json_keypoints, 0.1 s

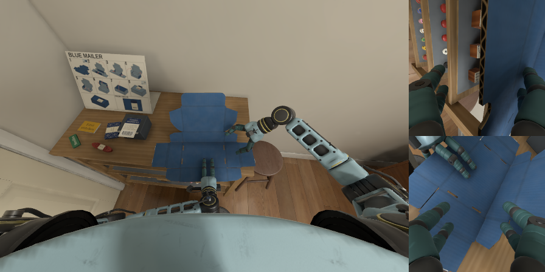R 426 -139 885, -5 64 -76, 81 47 35, 78, tips 19 -47 131, 19 46 131, -19 47 131, -19 -47 131. L 315 -19 756, 73 0 -68, 68 1 73, 112, tips 19 74 127, 19 -56 134, -19 -56 134, -19 74 127. Base. Head 0 58. Camera 119 -1 1425, 53 0 -85, 0 -100 0
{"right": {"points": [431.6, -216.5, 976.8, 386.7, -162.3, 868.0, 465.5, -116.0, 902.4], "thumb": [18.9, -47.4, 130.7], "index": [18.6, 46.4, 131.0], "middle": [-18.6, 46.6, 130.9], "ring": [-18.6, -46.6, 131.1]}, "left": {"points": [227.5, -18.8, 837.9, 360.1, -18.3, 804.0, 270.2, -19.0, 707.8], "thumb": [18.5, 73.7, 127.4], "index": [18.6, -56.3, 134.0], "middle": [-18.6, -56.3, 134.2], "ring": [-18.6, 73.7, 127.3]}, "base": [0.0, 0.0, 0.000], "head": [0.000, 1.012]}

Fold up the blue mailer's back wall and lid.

{"right": {"points": [427.5, -184.0, 978.6, 387.5, -157.3, 856.2, 458.3, -86.6, 895.8], "thumb": [18.9, -53.1, 130.7], "index": [18.6, 53.1, 131.0], "middle": [-18.6, 53.2, 130.9], "ring": [-18.6, -53.2, 131.1]}, "left": {"points": [230.4, -18.1, 834.3, 357.3, -18.1, 791.7, 273.4, -17.8, 707.5], "thumb": [18.4, 62.5, 132.3], "index": [18.6, -55.9, 134.8], "middle": [-18.6, -55.9, 134.3], "ring": [-18.6, 57.8, 133.3]}, "base": [-0.1, -0.1, 0.000]}
